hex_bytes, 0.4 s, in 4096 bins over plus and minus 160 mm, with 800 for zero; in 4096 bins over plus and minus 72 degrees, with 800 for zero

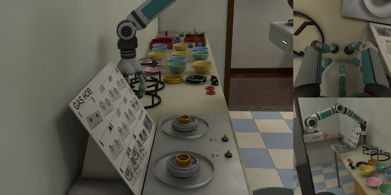R -79 416 1148, 1 100 0, -80 1 -60, 64, tips 0 -40 147, 38 -13 147, 23 32 146, -23 33 146, -38 -12 147. Base. Camera 521, -2 35 94, 100 4 0

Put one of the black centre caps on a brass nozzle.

7BF9049107FF80770F98B800800800800800800800800800800800800800800800800800800
